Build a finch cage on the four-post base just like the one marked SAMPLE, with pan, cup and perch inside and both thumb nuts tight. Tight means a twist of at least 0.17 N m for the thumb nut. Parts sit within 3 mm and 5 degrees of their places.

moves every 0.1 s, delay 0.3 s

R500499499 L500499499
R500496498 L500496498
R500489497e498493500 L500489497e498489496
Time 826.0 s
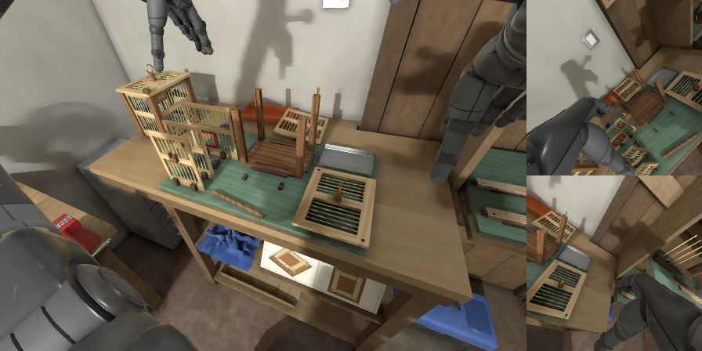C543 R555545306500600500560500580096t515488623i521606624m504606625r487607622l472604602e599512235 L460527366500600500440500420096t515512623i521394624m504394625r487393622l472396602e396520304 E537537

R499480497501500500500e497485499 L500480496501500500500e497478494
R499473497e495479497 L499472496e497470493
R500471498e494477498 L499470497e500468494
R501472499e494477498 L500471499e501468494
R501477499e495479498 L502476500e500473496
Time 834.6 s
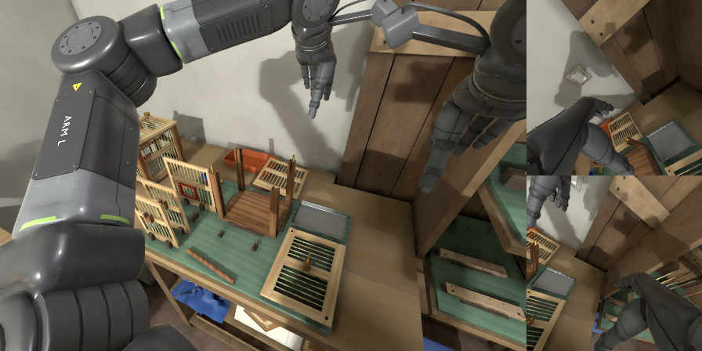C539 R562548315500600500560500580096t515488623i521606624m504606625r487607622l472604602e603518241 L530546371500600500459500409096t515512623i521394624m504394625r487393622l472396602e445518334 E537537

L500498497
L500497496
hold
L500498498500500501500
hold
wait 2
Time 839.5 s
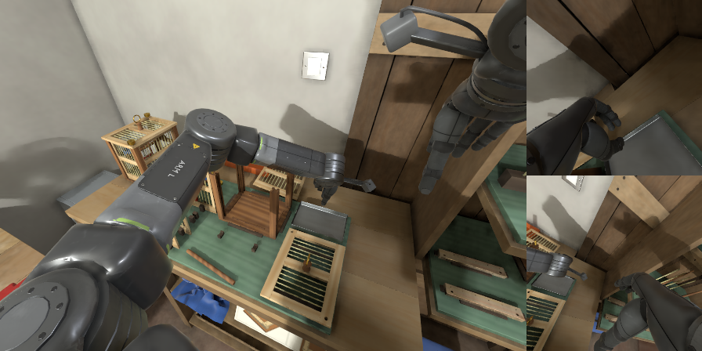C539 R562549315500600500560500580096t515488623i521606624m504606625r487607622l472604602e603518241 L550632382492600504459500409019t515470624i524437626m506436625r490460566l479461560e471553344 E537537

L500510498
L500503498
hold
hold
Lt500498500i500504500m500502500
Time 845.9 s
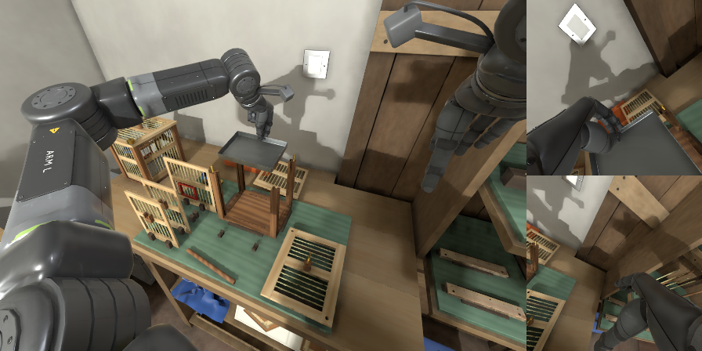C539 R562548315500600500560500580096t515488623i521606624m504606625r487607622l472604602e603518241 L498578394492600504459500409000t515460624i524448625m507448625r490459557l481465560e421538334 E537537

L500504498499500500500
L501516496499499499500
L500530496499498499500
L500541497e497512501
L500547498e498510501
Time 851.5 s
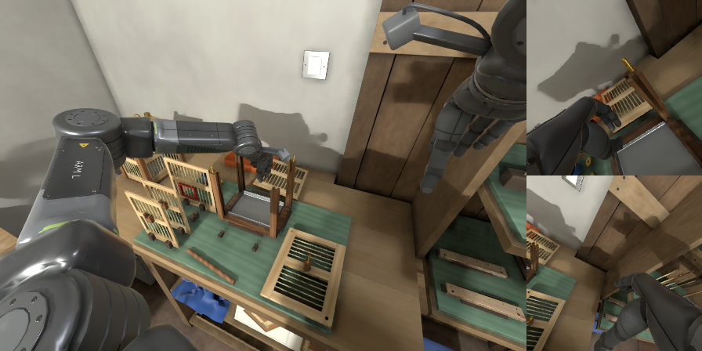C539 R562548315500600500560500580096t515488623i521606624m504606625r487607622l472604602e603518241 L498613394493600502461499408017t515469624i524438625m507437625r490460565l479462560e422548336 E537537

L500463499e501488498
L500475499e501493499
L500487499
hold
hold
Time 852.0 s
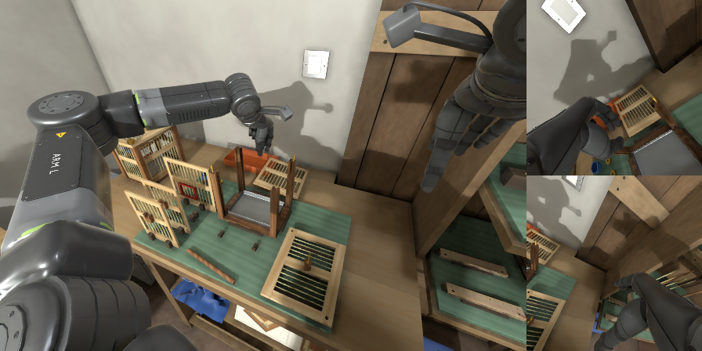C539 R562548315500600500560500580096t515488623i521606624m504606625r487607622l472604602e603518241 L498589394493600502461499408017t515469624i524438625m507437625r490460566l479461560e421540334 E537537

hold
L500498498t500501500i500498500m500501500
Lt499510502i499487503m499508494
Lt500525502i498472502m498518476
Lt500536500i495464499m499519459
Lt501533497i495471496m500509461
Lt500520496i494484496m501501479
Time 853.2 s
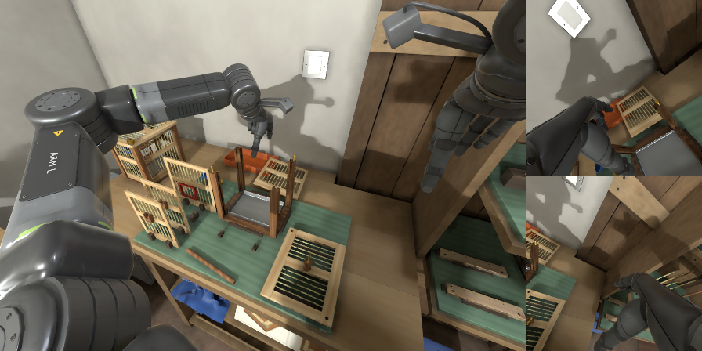C539 R562548315500600500560500580096t515488623i521606624m504606625r487607622l472604602e603518241 L498586394493600502461499408071t515512623i516394624m506458578r490460566l479461560e421540334 E537537

L510520514501500501500t500485498i500511501
L512525518t500489494i500509499
L513526519501500501500t500491488i500505498
L512526519t501490485i500508490
L512525519502499500500t501490488i501512483
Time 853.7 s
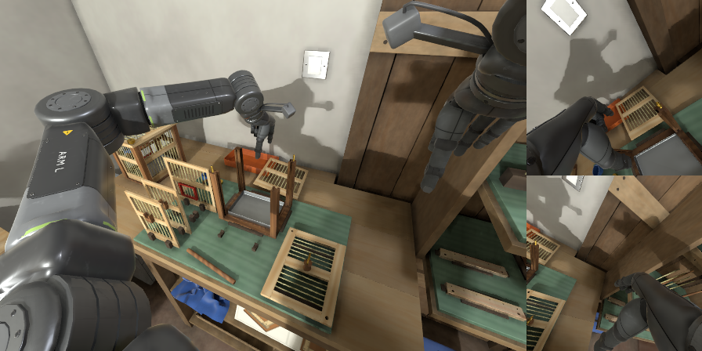C539 R562548315500600500560500580096t515488623i521606624m504606625r487607622l472604602e603518241 L500591398493600502461499408052t515498624i515405627m506457574r490460566l479461560e424541336 E537537

L512526519502499501500t501488493i501510484e525506509
L513526519i501509492e526506508
L513526519t501495499
L513526519502500500500t500499500i500505500
L513526519502500501500i500504499
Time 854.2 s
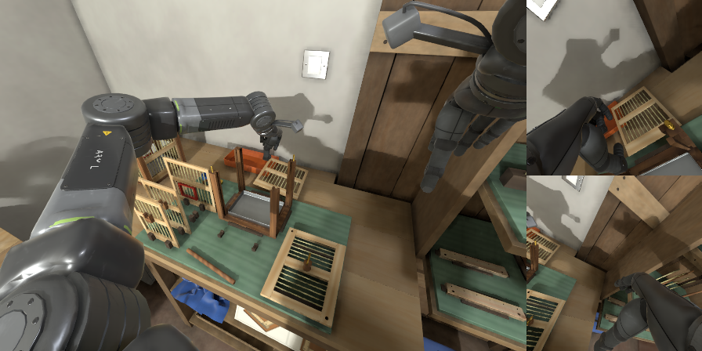C539 R562548315500600500560500580096t515488623i521606624m504606625r487607622l472604602e603518241 L506605408491600503462499408027t516481607i516422610m506457574r490460566l479461560e436544341 E537537

L512525519
L512526519t500502500i500501500
L512526518502499500500t500498499i500503499m500500499r500500499l500499499
L511527517502499501500t500499500i500500501m501500500r500500501
L508525512t500498499i500502499m500500499r500499500
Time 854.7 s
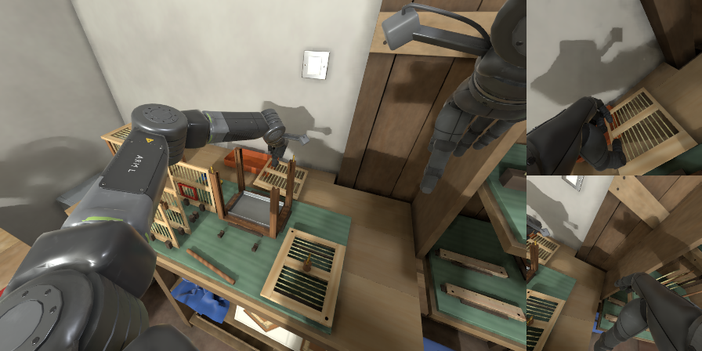C539 R562548315500600500560500580096t515488623i521606624m504606625r487607622l472604602e603518241 L513620419489599504462500408019t517477606i517430607m506457574r490460566l479461560e450551344 E537537

L505521506t501500500i500499500m500500501r500500501
L502513502t500501500i500499500l500500501
L501505500
hold
hold
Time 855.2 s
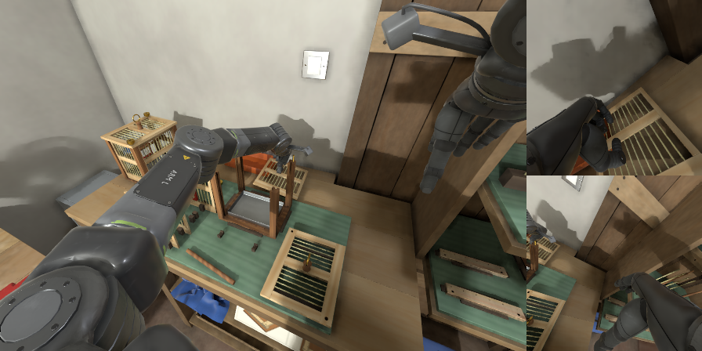C539 R562548315500600500560500580096t515488623i521606624m504606625r487607622l472604602e603518241 L517634427488599505463500407017t517475606i517431607m506457574r490460566l478460559e465563344 E537537

hold
L499504499
L498510499
L497513499
L497511499
L498510499
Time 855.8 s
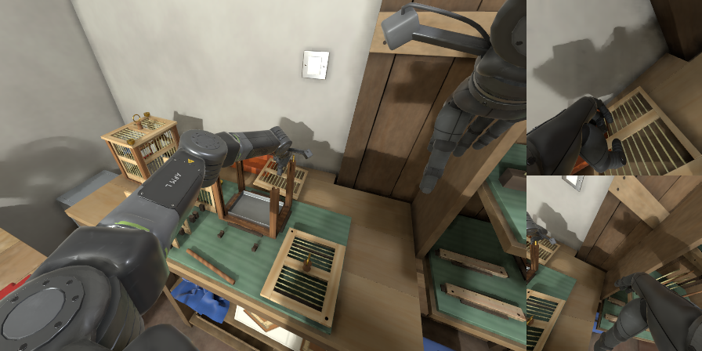C539 R562548315500600500560500580096t515488623i521606624m504606625r487607622l472604602e603518241 L517636428488599506463501407018t517476606i517430608m506457575r490460566l478461560e466565344 E537537

L499507499
L499504499
hold
hold
hold
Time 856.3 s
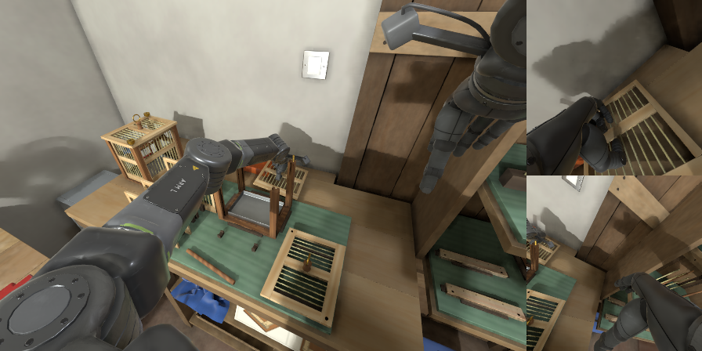C539 R562548315500600500560500580096t515488623i521606624m504606625r487607622l472604602e603518241 L516643428488599506463501407018t517476606i517430608m506457575r490460566l478461560e468569343 E537537

hold
L500498498
L500499498
hold
hold
L500499498
hold
Lt501500501
L500499499
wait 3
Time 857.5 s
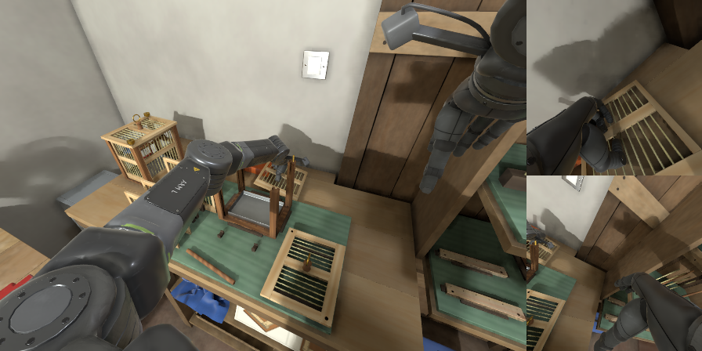C539 R562548315500600500560500580096t515488623i521606624m504606625r487607622l472604602e603518241 L516644428488599506463501407018t517476606i517430608m506457575r490460566l478461560e468570343 E537537

Lt500495499i500505500
L500499498
Li501505500
L500499498t500498500i501505500
hold
Lt500498500i499500500
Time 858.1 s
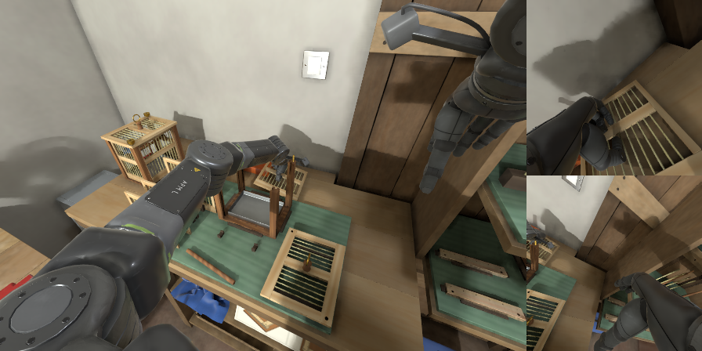C539 R562548315500600500560500580096t515488623i521606624m504606625r487607622l472604602e603518241 L516644428488599506463501407012t517472606i517435608m506457575r490460566l478461560e468570343 E537537

Lt500497500
Lt500497500i500499500
L499499498t500497500
Lt500497500
L500500499t500497500
hold
Lt500502500i500501500
Lt500499499i500504498m500500498r500500498l501500498
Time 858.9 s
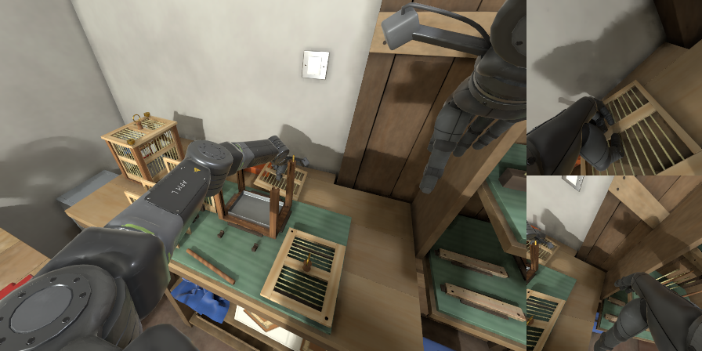C539 R562548315500600500560500580096t515488623i521606624m504606625r487607622l472604602e603518241 L516644428488599506463501407006t517467606i518435608m506457575r490460566l478461560e468570343 E537537

L500499498t501497498i501506497m500500497r500500497
Lt500498499i500504499m500500497r500500497l501500497
Lt501497499m500500497r500500497
L500499498i501505499m500500497r500500497l500500498
Lt501495498i501506498m500500497r500500497l500500498
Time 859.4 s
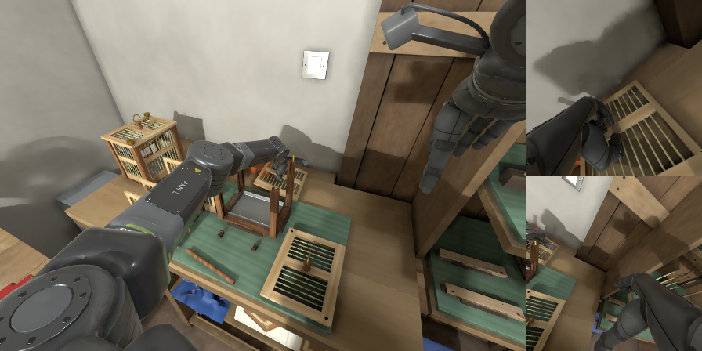C539 R562548315500600500560500580096t515488623i521606624m504606625r487607622l472604602e603518241 L516644428488599506463501407006t517467605i518436607m506456573r490460565l479461558e468570343 E537537

Lm500500497r500500497l500500498
Lt501494498i501507497m500500497r500500497l501499498
L500496498m500500497l501499498
L500491498m500500497r500499498l500499498
L500486498
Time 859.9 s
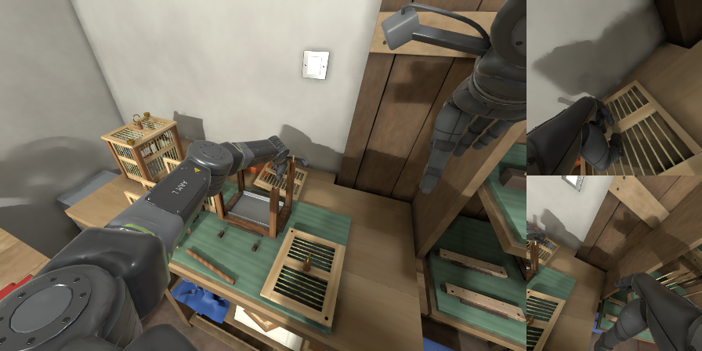C539 R562548315500600500560500580096t515488623i521606624m504606625r487607622l472604602e603518241 L516644428488599506463501407006t517467606i518436608m506456568r490460560l479460555e468570343 E537537

L500483498m500499498r500499498l500499498
L500483498
L500483498
L500484499t500493496m500499499r499498499
L500485499
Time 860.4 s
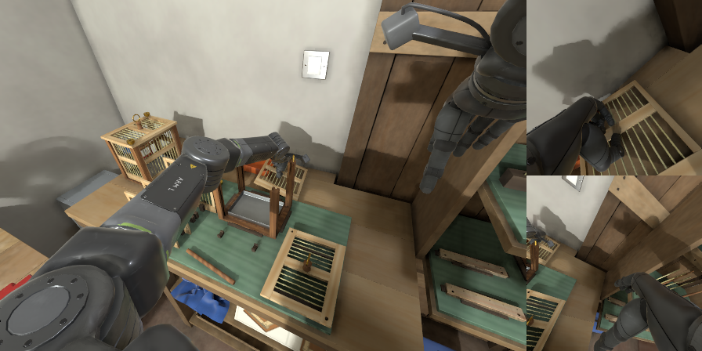C539 R562548315500600500560500580096t515488623i521606624m504606625r487607622l472604602e603518241 L516640428488599506463501407006t518468607i518437607m506456564r490459557l479459552e466567343 E537537

L500488499
hold
hold
hold
hold
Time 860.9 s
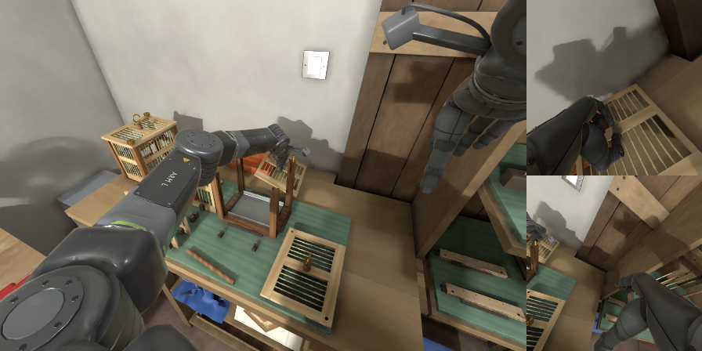C539 R562548315500600500560500580096t515488623i521606624m504606625r487607622l472604602e603518241 L516633428488599506463501407007t518468607i518437607m506455563r490458556l478458551e464563344 E537537

Ri501500500r500492501l500499501
Ri502500500m501500500r500462496l502480507
Rm502500500r502437471l505448498
Ri502500500m502500500r502448450l507438471
Rr502475452l505460452
Rr501496474l502487464
Rl500500483
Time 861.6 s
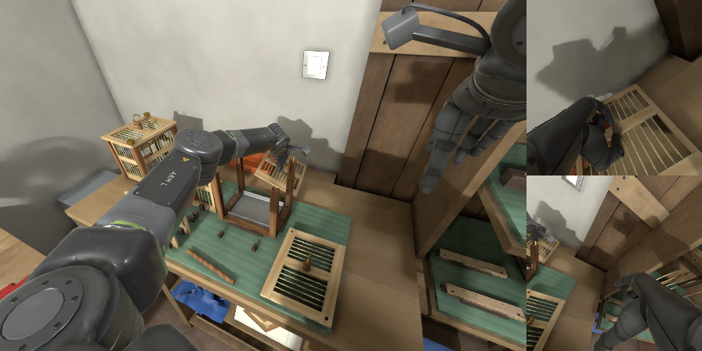C539 R562548315500600500560500580096t515488623i523605624m505606625r488565615l474579609e603518241 L516633428488599506463501407007t518468607i518437607m506455563r490458556l478458551e464563344 E537537

Rl500501496
R501498498500501501500t500505501i500491501m500494500r500500499l500501497 L500492498
R501497497500504503500t500511501i500486501m500489500 L500483498
R501495497500506505500t500511501i500487500m500488500 L500472498
R501494496500507506500t500513500i500489500m500488500 L500463498
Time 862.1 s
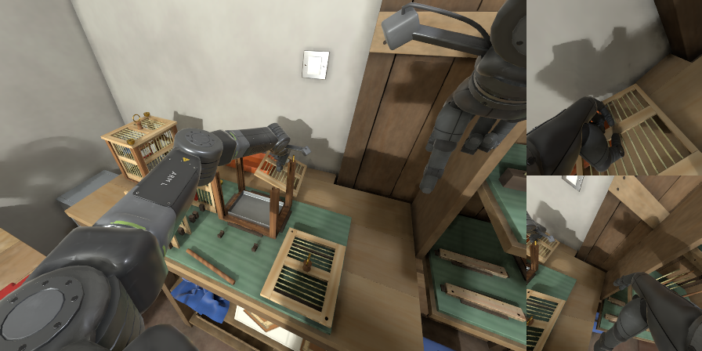C539 R562548315500600500560500580096t515488623i524605624m506606625r490540567l478538561e603518241 L516633428488599506463501407007t518468607i518437607m506455563r490458556l478458551e464563344 E537537

R502494496500507506500t500512500i500488500m500488500 L500458498
R502494496500507506500t500512500i500487500m500488500e499497497 L501456498e497478500
R502495497500507506500t500513500i500488500m500488500e499495496 L500456499
R502494497500507506500t500511500i500488500m500488500e498492495 L500456498
R502494497500507506500t500510500i500490500m500488500e499494496 L500455498
